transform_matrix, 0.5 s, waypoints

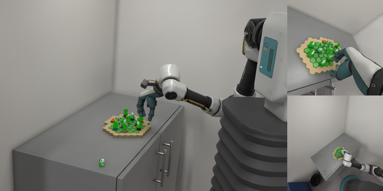R 356 -386 70, 1 0 -100, 47 -88 0, 34, tips 15 22 125, 24 72 125, 7 71 125, -10 41 66, -21 39 60. Base. Camera 591 1000 607, -15 -94 -31, -99 13 7
matrix: 0.883 0.469 0.005 0.356 0.469 -0.883 -0.002 -0.386 0.004 0.005 -1.000 0.070; gripper: 0.034; thumb: 0.015 0.022 0.125; index: 0.024 0.072 0.125; middle: 0.007 0.071 0.125; ring: -0.010 0.041 0.066; little: -0.021 0.039 0.060
base: 0.000 0.000 0.000

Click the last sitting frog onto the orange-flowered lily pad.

matrix: 0.888 0.459 0.004 0.360 0.459 -0.888 0.000 -0.386 0.004 0.002 -1.000 0.068; gripper: 0.035; middle: 0.007 0.072 0.125
base: -0.010 -0.001 0.037
